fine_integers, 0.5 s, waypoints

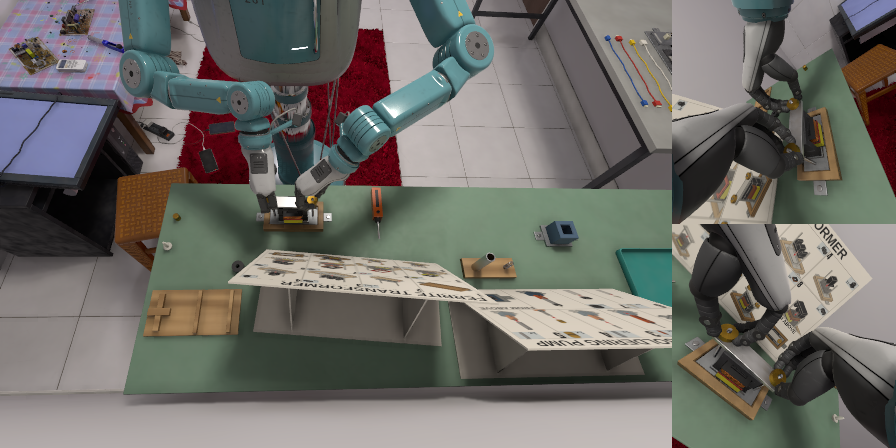R 496 -16 898, 0 0 -100, 100 2 0, 13, tips 6 33 123, 23 61 124, 7 61 124. L 499 82 899, 0 0 -100, -48 88 0, 12, tips 24 -33 124, 26 -63 126, 5 -57 124. Base. Camera 868 86 1558, -42 6 -90, 3 100 6
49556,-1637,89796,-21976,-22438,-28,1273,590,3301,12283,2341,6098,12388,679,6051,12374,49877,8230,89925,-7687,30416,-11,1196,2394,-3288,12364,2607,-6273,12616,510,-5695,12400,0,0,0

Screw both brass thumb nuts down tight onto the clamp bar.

49620,-1542,89999,-22062,-22346,-25,0,1459,4726,11896,2248,5630,12219,645,5303,12065,49659,7991,90106,-7545,30477,-28,0,1862,-4192,12083,2386,-5621,12378,577,-5474,12295,0,-2,0
